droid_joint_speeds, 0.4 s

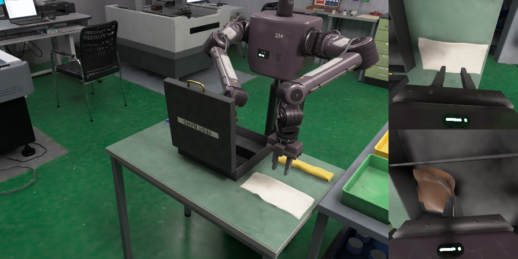R joints 90 -14 -127 54 -74 13 156, 526 -6 35, 3 -27 -96, -5 96 -28, 3. L joints 106 44 -126 81 -67 15 125, 549 325 115, 0 0 -100, 1 100 0, 37. Torso joints 709. Base. Camera 1467 732 797, -65 -58 -48, -67 74 1

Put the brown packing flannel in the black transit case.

[0.00, 0.01, 0.02, 0.01, 0.00, 0.01, -0.01, 0.87, 0.00, 0.00, 0.00, 0.00, 0.00, 0.00, 0.00, 0.66, 0.000, 0.000, 0.000, 0.000]
